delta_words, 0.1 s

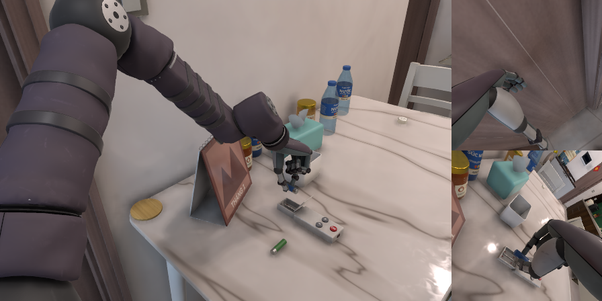R 135 518 688, 6 99 -14, 75 5 66, 0, tips 15 31 139, 15 55 141, 7 37 68, -9 36 59, -23 35 54. L -582 317 429, 0 100 0, 57 0 -82, 114, tips 15 24 137, 21 -109 141, 4 -109 141, -13 -110 136, -28 -111 118. Camera 610, -3 51 86, 100 5 0

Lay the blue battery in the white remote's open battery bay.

R right 1 down 42 tipaway 0 close 1t501506499i502494498m500500500r500500500l500500500 L right 0
